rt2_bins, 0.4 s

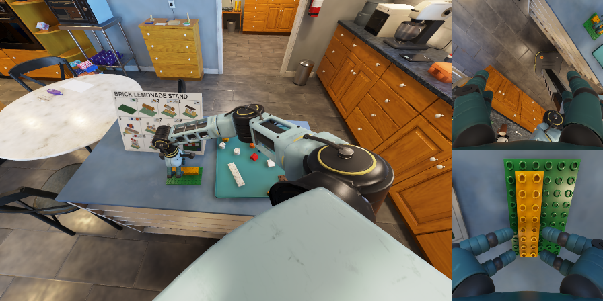R 523 -123 29, 0 0 -100, -76 65 0, 34, tips 19 -24 109, 19 25 110, -19 25 109, -19 -24 109. L 354 356 565, 0 0 -100, 0 -100 0, 112, tips 19 66 131, 19 -66 131, -19 -66 131, -19 66 131. Base. Head -41 52. Camera 109 -47 646, 46 -40 -79, -66 -75 0

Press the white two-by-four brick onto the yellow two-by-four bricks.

0 98 55 142 129 128 148 177 128 128 128 128 128 128 128 128 128 128 128 128 128 128 128 128 128 128 0 128 128 128 128 128 128 128 128 128 128 128 128 128 128 128 128 128
